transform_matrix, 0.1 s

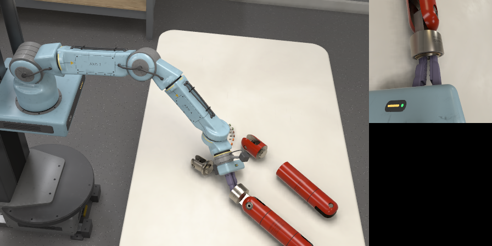R 792 -306 36, 40 -77 -50, -59 -63 50, 7. Base. Camera 627 -1206 1317, -1 67 -74, 99 8 6
matrix: 0.699 -0.594 0.398 0.792 -0.100 -0.632 -0.769 -0.306 0.708 0.498 -0.501 0.036; gripper: 0.007
base: 0.000 0.000 0.000

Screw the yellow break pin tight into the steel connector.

matrix: 0.696 -0.594 0.403 0.793 -0.096 -0.634 -0.767 -0.307 0.711 0.496 -0.499 0.036; gripper: 0.009
